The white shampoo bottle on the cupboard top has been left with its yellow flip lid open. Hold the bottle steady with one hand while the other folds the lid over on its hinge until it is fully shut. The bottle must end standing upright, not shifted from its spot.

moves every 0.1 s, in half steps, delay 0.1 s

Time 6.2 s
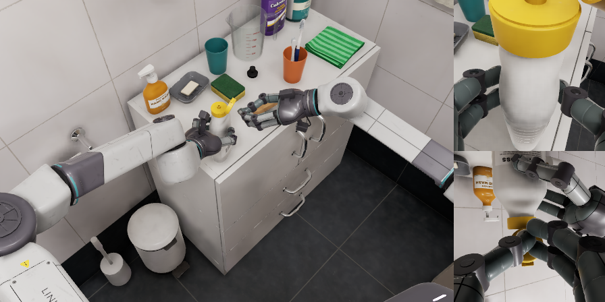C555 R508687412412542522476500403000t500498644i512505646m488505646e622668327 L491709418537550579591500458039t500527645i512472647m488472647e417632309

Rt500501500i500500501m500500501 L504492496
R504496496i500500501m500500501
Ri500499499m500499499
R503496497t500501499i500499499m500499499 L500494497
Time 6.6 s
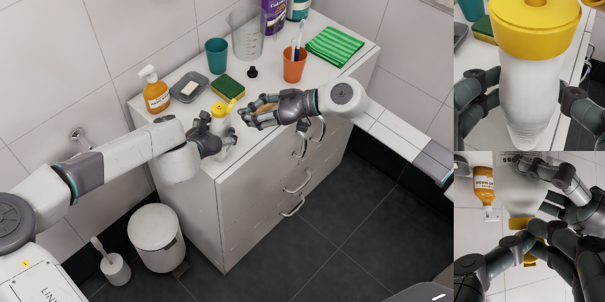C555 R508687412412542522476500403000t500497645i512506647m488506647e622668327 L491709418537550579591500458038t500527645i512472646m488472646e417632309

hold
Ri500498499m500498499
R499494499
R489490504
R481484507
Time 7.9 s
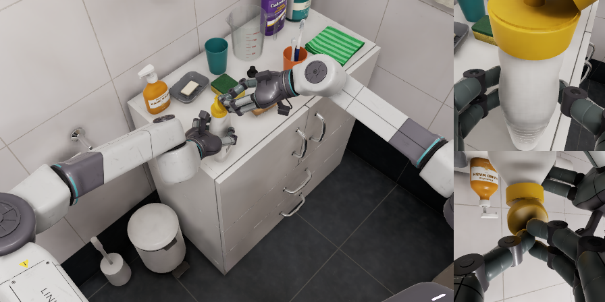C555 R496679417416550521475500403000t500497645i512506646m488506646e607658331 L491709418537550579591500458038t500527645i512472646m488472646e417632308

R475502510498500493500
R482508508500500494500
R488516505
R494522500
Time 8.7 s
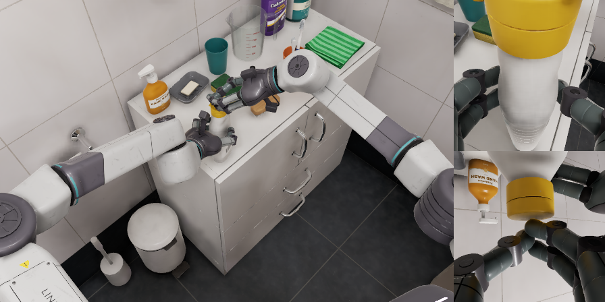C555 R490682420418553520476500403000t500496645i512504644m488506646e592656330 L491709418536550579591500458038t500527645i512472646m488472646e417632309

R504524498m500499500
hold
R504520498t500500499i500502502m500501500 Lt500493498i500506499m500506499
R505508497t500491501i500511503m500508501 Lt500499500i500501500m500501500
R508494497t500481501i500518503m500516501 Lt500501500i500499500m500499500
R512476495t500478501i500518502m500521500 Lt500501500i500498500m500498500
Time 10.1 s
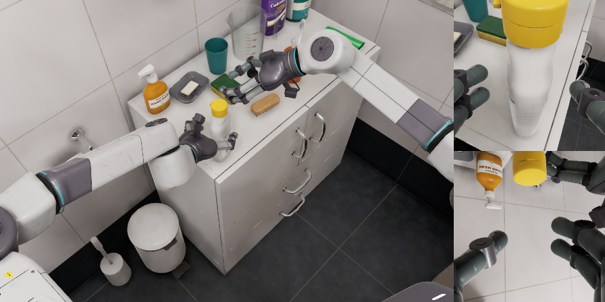C555 R500667417419554521475500403040t500471645i512528646m488528647e607650332 L488704411536550579591500458077t500548646i512453647m488454647e413630304

R540470488 L470452425m500499500
R535474488 L475458435
R529480491 L478468449
R522486493 L485476463
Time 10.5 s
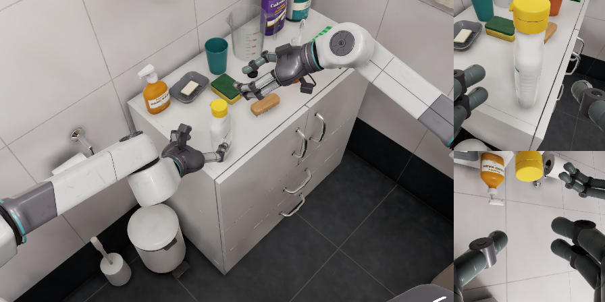C555 R508662415419554521475500403040t500471645i512528646m488528647e615648332 L482695397536550579591500458080t500549646i512452647m488453647e404627289

R517490496 L491482474
R510494495
hold
L501496499
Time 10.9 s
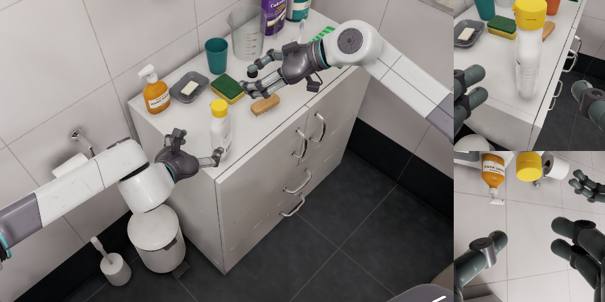C555 R510661414419554521476500403040t500471645i512528646m488528647e618647332 L480693393536550579591500458080t500549646i512452647m488453647e401626282

hold
hold
hold
hold
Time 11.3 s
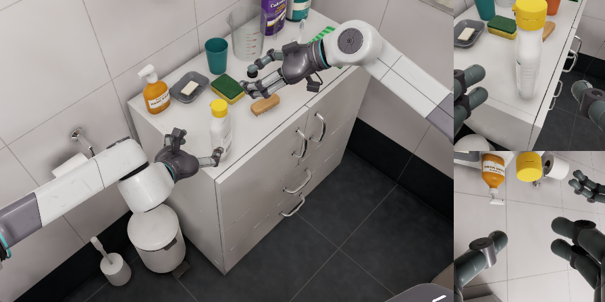C555 R510661414419554521476500403040t500471645i512528646m488528647e618647332 L480693393537550579591500458080t500549646i512452647m488453647e401626282

hold
hold
hold
hold
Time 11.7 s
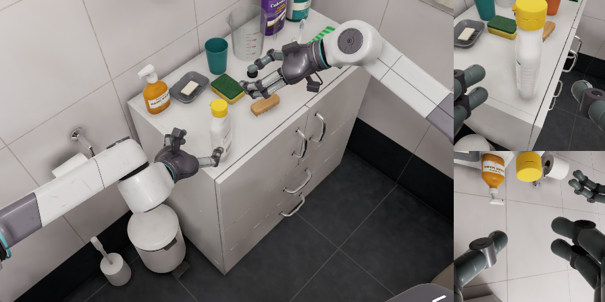C555 R510661414419554521476500403040t500471645i512528646m488528647e618647332 L480693393537550579591500458080t500549646i512452647m488453647e401626282

done
